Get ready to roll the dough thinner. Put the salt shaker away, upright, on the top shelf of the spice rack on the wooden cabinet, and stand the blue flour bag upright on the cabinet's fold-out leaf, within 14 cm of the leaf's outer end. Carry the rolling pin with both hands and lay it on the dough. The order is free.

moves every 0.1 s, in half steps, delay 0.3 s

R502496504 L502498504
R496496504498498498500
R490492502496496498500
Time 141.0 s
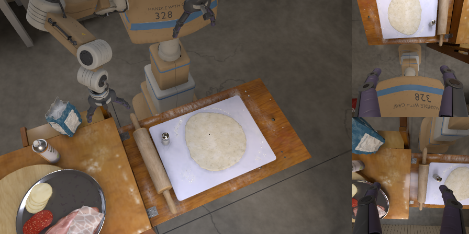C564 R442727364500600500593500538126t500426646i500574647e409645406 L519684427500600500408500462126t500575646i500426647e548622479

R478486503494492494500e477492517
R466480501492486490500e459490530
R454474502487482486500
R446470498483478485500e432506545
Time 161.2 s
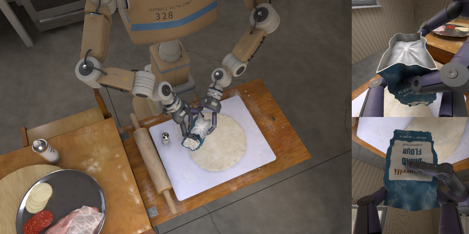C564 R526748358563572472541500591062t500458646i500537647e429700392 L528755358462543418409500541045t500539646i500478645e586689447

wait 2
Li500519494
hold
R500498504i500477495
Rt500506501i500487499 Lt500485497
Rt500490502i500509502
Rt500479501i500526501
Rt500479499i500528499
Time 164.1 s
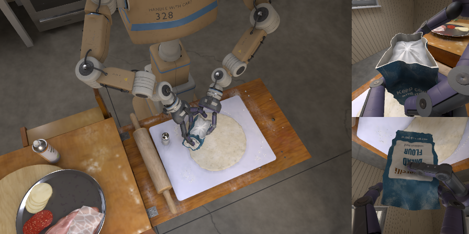C564 R526748358563572472541500591116t500434646i500566647e429700392 L528755358462543418409500542042t500537646i500479646e586689447

R461454522 L502494506
R459456522500502500500 L506494506500498500500
R463478513500506500500 L522496509500494500500
R468502507500510500500 L543502512500488502500
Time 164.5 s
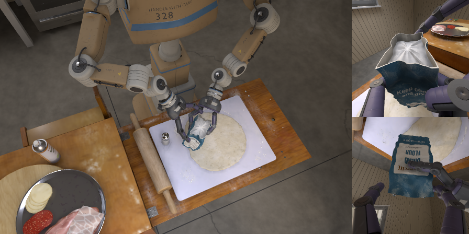C564 R520741360563572471541500591116t500434646i500566647e425697392 L528755358462543418409500542042t500537646i500479646e586689447

R478530501498516498500 L567508517500480502500
R484548495498520498500 L585512523500474500500
R486558493498520498500 L597512524500472500500
R486560491498520498500 L601514524500470500500
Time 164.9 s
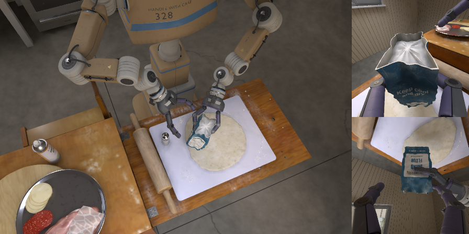C564 R512739362562572467547500588116t500434646i500566647e417695393 L534757360468543416406499535041t500538646i500480646e589689448

R486562491498522498500 L603514524500468500500
R486562493498522500500 L599514524500468500500
R484558497498522498500 L601514524500468500500
R482552501496522498500 L601514524498470500500
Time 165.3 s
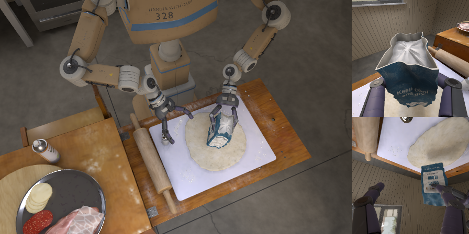C564 R509752359557570457560500580116t500434646i500566647e414703395 L556761364487543411401500514041t500537646i500480646e598690452

R478542513496520498500 L601514524498470500500
R477532525498520498500 L599514524500468500500
R471526535498522498500 L601516524500468500500
R468518545498522498500 L601514524500468500500
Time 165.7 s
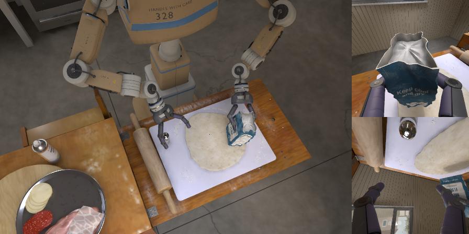C564 R505765357549569447572501569116t500434646i500566647e413712399 L579765368508543410400499491041t500537646i500480646e606692458

R468514549498522498500 L601514524500468498500
R468514549498522498500 L601514524500468498500
R468514547498520498500 L599514522500468500500
R470514545498520498500 L597512520500470500500
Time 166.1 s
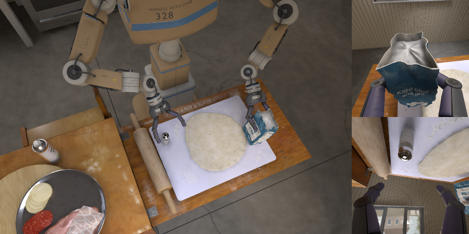C564 R498771365541568439582501557116t500434646i500566647e410718403 L602769373529543415405499467041t500537646i500480646e612696463

R472512543498520498500 L593512520500470500500
R474512539498516498500 L581510519498474500500
R479510527498512498500e533458469 L557506514500482500500
R485508519498508500500e522484489 L534500511500488500500
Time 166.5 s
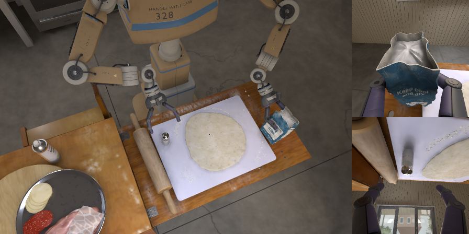C564 R491775375532567433590500543116t500434646i500566647e407720405 L625774377548543424416500446041t500537646i500480646e615700467

Re508502502 L512496506
R492502506e498506504
Re494506504
Re496506504
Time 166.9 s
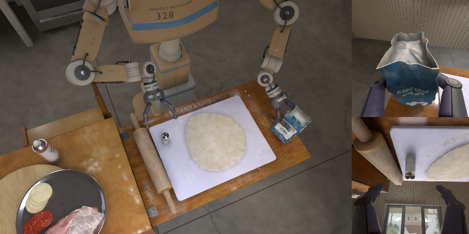C564 R488776379527565429594500535116t500434646i500566647e414711398 L637776380557543431423500436041t500537646i500480646e615703469

Re496504504
Re498502502
Re498504502
R498498504500500500500e498504502
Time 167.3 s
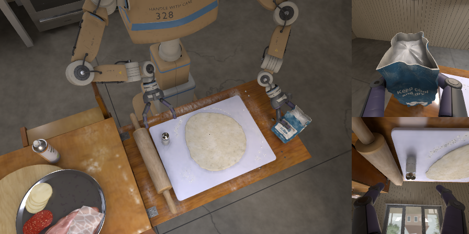C564 R487776380527566429594500535116t500434646i500566647e414711399 L637776380557543431423500436041t500537646i500480646e615703469

Re498504502 L498492504
hold
hold
hold
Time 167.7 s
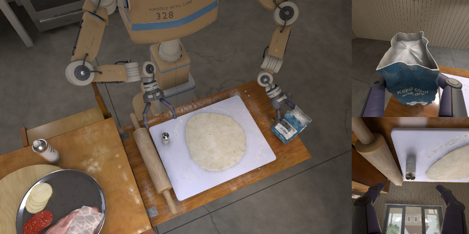C564 R487776380526566429594500535116t500434646i500566647e413712399 L637776380557543431423500436041t500537646i500480646e615704469

hold
R496500502 L496492502
R494502502 L494492500
L494492500
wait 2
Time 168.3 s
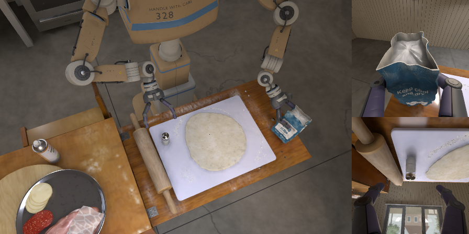C564 R487776380527566429594500535116t500434646i500566647e414711398 L637776380557543431423500436041t500537646i500480646e615703469

hold
hold
L498498504
L498502504
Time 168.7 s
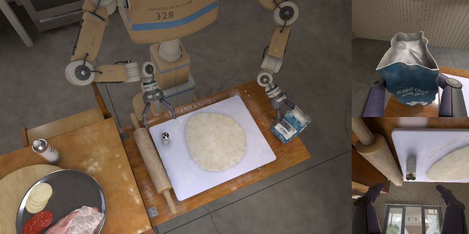C564 R487777379527566429594500535116t500434646i500566647e414711398 L636776379557543431423500436041t500537646i500480646e615703469

L496510504
L496518504
L498520504
L496520504
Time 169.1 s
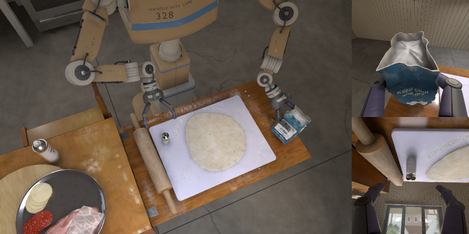C564 R487777380527566429594500535116t500434646i500566647e414711398 L636777380557543431423500436041t500537646i500480646e615704469

L496514504
L498506504
hold
hold
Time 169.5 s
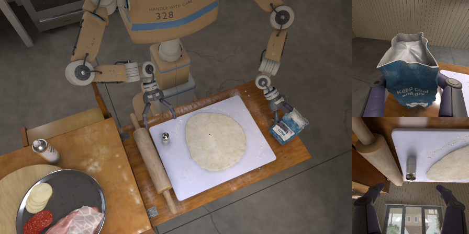C564 R487777380526566429594500535116t500434646i500566647e414711398 L636782380557543431423500436041t500537646i500480646e612708468

hold
hold
hold
hold
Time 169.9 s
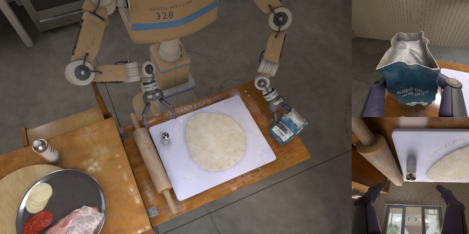C564 R487777380527566429594500535116t500434646i500566647e414711398 L636784380557543430423500436041t500537646i500480646e611709467

hold
L500498502500498498500
L500500502
L498504502
L500506502
L500508504
L500508504
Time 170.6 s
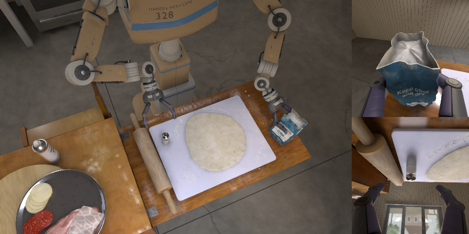C564 R487777380527566429594500535116t500434646i500566647e414711398 L636784380558543431423500436041t500537646i500480646e611710467

L500496502i500518494
hold
L502498504
hold
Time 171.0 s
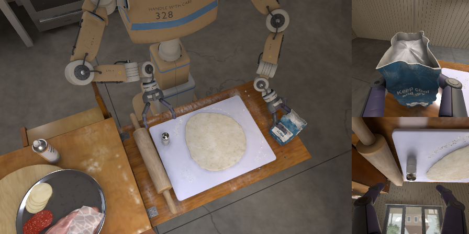C564 R487777380527566429594500535116t500434646i500566647e414711398 L636786380558543431424500435040t500537646i500480645e609711467

hold
hold
Rt500504500i500496500 L500498504
Rt500511500i500488500 Lt500493500i500507499
Rt500511500 Lt500509501i500482503
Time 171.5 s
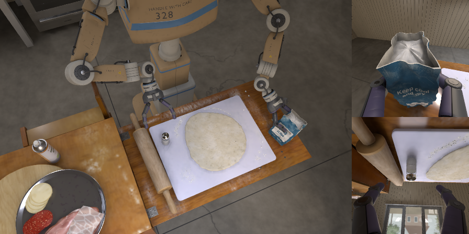C564 R487777380527566429594500535116t500434646i500566647e414711398 L636785380558543431424500436040t500537646i500480645e610710467

Rt500509500i500489500 Lt500519500i500463501
Rt500505500i500489500 Lt500521499i500462499
Rt500504500i500495500 Lt500519498i500469497
Rt500505500i500495500 Lt500512498i500487498
Rt500502500i500499500 Lt500507499i500497500
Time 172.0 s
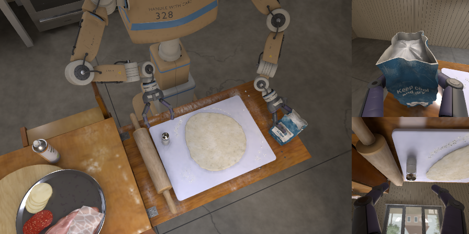C564 R487777380527566429594500535093t500445646i500554647e414711398 L636785380558543431424501436064t500547647i500466648e610710467

Rt500499500i500492500
Rt500500499i500498500 Lt500501500
Rt500504500 Lt500498500i500501500
Rt500505500i500495500 Lt500497501
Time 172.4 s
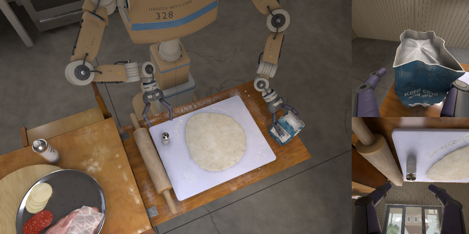C564 R487777380527566429594500535081t500450646i500548647e414711398 L636786380558543431424501436111t500566645i500438646e610711467

Ri500501500 Lt500496501
Lt500496501
Lt500496501
Lt500496501
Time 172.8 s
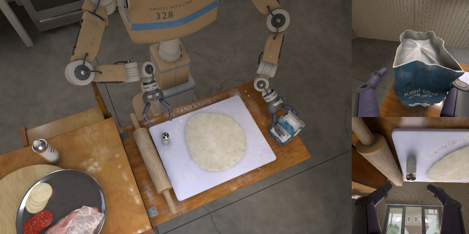C564 R487777380527566429594500535076t500452646i500545647e414711398 L636785380558543431424501436110t500566645i500440647e610710467

hold
Lt500498500
hold
Lt500499500
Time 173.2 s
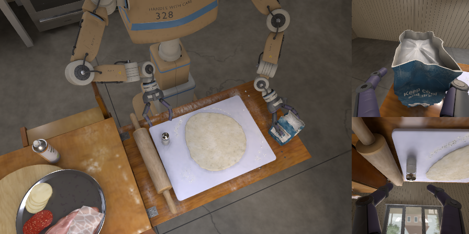C564 R487777380527566429594500535075t500453646i500545647e414711398 L636785380558543431424501436105t500562646i500440647e610710467

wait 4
Lt500501500
hold
L498496504
L492492512
L485484523
L473476535
L462468546
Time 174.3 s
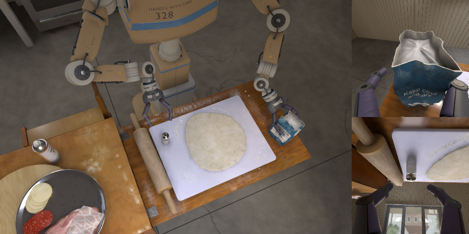C564 R487777380527566429594500535075t500453646i500545647e414711398 L636785380558543431424501436104t500561646i500440647e610710467

L454464556
L450462560
L452464556
L460468550
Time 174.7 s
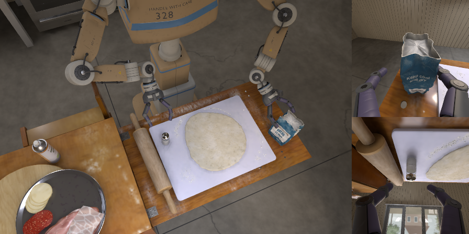C564 R487777380527566429594500535075t500454646i500545647e414711398 L629780388558543431424500436104t500561646i500440647e615706470

L471476535
L481484523
L488490512
hold
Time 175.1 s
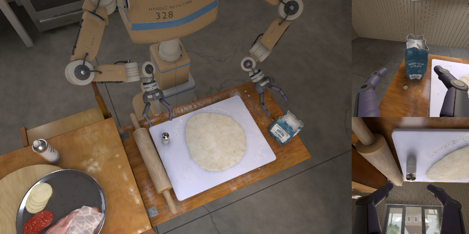C564 R487777380527566429594500535075t500454646i500545647e414711398 L620773400558543431423500436104t500561646i500440647e620700473

L500498502
hold
hold
R500504498500498500500t500503500i500495500
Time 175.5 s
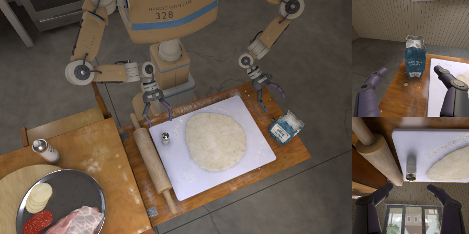C564 R487777380527566429594500535075t500454646i500545647e414711398 L618772402558543431424500436104t500561646i500440647e621700474

R502512492500494500500t500510500i500490500
R503524486502492500500t500510500i500490500
R505534476502490500500t500503500i500494500
R507540470502490500500t500503500i500497500
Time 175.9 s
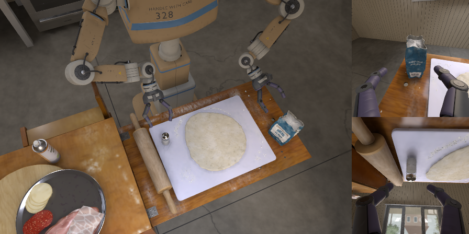C564 R487778379527566430593500536072t500455646i500544647e414710398 L618772402558543431424500436104t500561646i500440647e621700474

R509544468502494502500t500505499i500493499
R509544472502496500500t500503500i500499500
R509536478
R507524484
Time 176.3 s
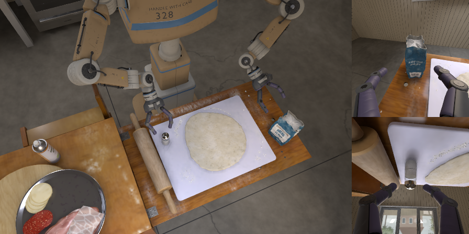C564 R489786372532567432590500543057t500462646i500536647e420704394 L618772401558543431424500436104t500561646i500440647e621700474

R506514492
R502504496
hold
hold
